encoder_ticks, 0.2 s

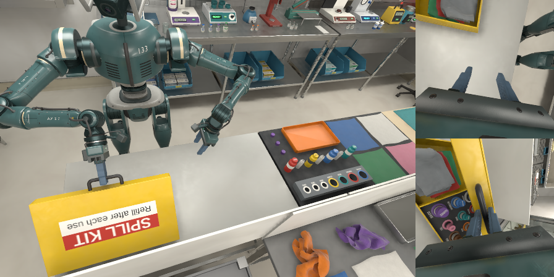R joints 74 41 -80 117 32 -81 -15, 543 -128 268, 76 2 -65, 65 2 76, 16. L joints 63 65 -67 111 94 -80 -49, 412 242 199, -2 -34 -94, -100 2 1, 56. Torso joints 489. Base. Camera 944 36 961, -58 26 -77, 27 96 13
2889,2512,1143,3385,2410,1126,1877,16,2765,2791,1289,3311,3122,1139,1492,56,489,0,0,2048

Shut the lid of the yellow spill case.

2854,2530,1115,3437,2345,1118,1923,16,2766,2791,1289,3311,3122,1138,1492,56,489,0,0,2048
